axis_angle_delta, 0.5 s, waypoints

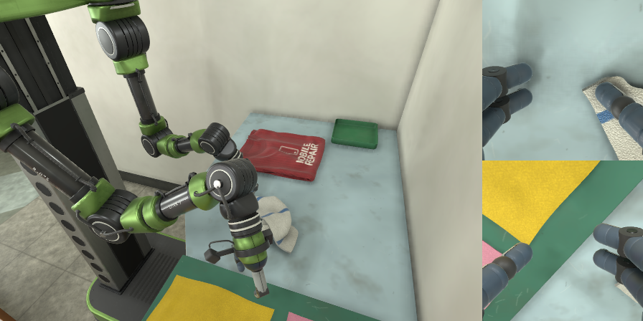R 643 -195 127, 0 0 -100, -68 73 0, 49, tips 0 -34 145, 12 33 147, -12 32 146. L 475 129 23, -5 0 -100, 98 20 -5, 51, tips 0 36 146, 12 -32 147, -12 -32 147. Base. Camera 768 -481 676, -33 73 -60, 93 37 -6

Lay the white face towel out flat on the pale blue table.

right position: 3.7 14.4 -4.2; rotation: -0.15 -0.03 0.99 1.4; gripper: 4.9; thumb: 0.0 0.0 0.0; index: 0.0 0.0 0.0; middle: 0.0 0.0 0.0
left position: 2.2 -0.4 2.6; rotation: 0.06 -1.00 -0.02 1.9; gripper: 5.0; thumb: 0.0 -0.1 0.0; index: 0.0 0.0 0.0; middle: 0.0 0.0 0.0
base: 0.0 0.0 0.0
